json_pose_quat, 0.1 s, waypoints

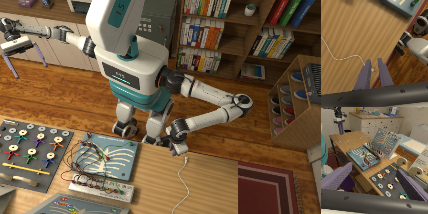R 309 -431 353, 42 79 -44, 88 -47 0, 128. L 275 361 149, 2 -2 -100, -59 -80 1, 20. Base. Camera 639 459 1145, -48 -24 -84, -47 88 2
{"right": {"position": [0.309, -0.431, 0.353], "rotation": [0.273, -0.727, -0.437, -0.453], "gripper": 0.128}, "left": {"position": [0.275, 0.361, 0.149], "rotation": [0.007, 0.950, -0.313, 0.013], "gripper": 0.020}, "base": [0.000, 0.000, 0.000]}

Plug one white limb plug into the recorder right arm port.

{"left": {"position": [0.268, 0.379, 0.141], "rotation": [-0.008, 0.968, -0.250, -0.032]}}
